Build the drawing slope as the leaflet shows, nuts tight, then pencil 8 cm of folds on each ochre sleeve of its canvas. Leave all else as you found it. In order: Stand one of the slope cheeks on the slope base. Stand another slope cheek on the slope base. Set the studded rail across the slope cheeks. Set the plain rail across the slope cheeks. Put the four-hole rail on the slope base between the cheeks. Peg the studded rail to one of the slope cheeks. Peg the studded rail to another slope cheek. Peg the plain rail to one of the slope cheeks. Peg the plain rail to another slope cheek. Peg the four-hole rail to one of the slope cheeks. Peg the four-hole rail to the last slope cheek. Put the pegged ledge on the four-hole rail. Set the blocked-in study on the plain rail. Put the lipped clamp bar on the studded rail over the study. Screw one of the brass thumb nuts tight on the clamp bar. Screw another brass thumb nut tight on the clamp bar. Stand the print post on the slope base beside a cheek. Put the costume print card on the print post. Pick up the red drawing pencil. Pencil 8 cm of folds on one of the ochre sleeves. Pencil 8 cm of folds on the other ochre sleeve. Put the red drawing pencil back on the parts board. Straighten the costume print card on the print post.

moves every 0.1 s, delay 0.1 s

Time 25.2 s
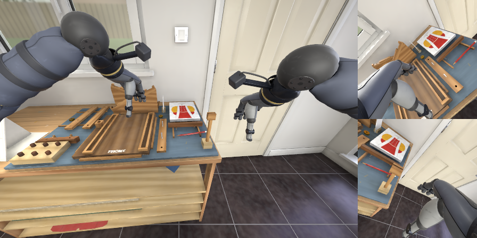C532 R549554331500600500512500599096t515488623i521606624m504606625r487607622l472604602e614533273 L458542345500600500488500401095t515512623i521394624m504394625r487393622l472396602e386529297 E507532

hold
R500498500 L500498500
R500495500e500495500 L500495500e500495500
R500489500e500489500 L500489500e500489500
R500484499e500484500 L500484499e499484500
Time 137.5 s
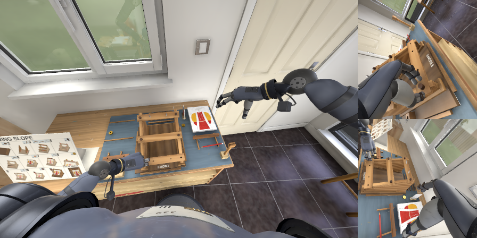C552 R552593337488599507413486547096t515488623i524606624m507607625r490540566l478539560e627553262 L444661303496592539402505479030t514475625i524429625m506431625r490458559l478460554e382600216 E506552

L470490495488493502500r500500504l500500503e485483502
L459501496485491501500r500500502l500500502e482481505
L453511496485490499500r500500502e484481504
L451518495486490497500r500500502e488484503
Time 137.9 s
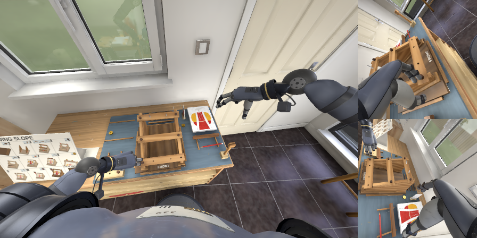C552 R552593337488599507413486547096t515488623i524606624m507607625r490540566l478539560e627553262 L429658300492597522405499469035t515478625i524428625m506428625r490459564l478460558e375591216 E506552

L453521495487490495500r500501501l501500501e492490503
L458519495489491494500r500501501
L466516495491493494500
L481509498495496496500
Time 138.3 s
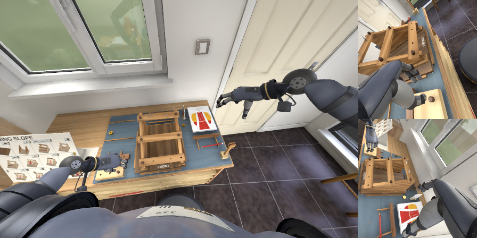C552 R552593337488599507413486547096t515488623i524606624m507607625r490540566l478539560e627553262 L412666298497600504410499457035t515478625i524428625m506428625r490460566l479461559e372588217 E506552

L494503500
hold
hold
R498519505500507499500t500504501i500496501m500495500 L501513500t500495500i500504500m500504500
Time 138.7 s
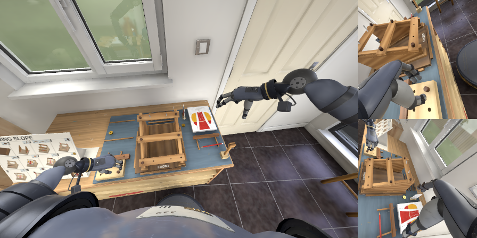C552 R552593337488599507413486547096t515488623i524606624m507607625r490540566l478539560e627553262 L407668297501600500411501454035t515478625i524428625m506428625r490460566l479461559e372589218 E506552

R495540510499514498500t500512501i500488501m500488500 L501524500500500501500t500494500i500505500m500505500
R494550512498517498500i500488501m500488500 L501522500i500505500m500505500
R494552513498519498500t499513500i500489500m500488500 L501513500t500495500i500505500m500505500
R495554512499519498500t499512500i500489500m500488500 L501506500t500495500i500505500m500505500
